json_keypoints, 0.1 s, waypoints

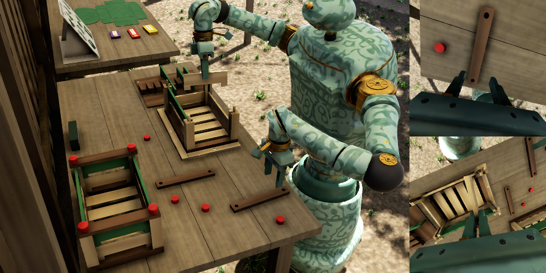R 510 -130 254, 2 16 -99, 15 98 16, 7. L 417 239 66, 0 0 -100, 6 -100 0, 54. Base. Camera 918 1011 869, -27 -76 -59, -94 34 0
{"right": {"points": [507.3, -149.2, 372.9, 508.0, -142.8, 252.3, 512.0, -116.7, 256.7]}, "left": {"points": [417.2, 239.4, 186.2, 419.8, 202.3, 66.2, 415.1, 276.5, 66.2]}, "base": [0.0, 0.0, 0.000]}

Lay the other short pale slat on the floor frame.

{"right": {"points": [510.1, -89.1, 352.3, 511.0, -76.3, 232.6, 511.7, -56.7, 236.4]}, "left": {"points": [419.1, 239.6, 186.8, 421.1, 203.0, 66.6, 415.5, 277.1, 66.9]}, "base": [0.2, 0.8, -0.001]}
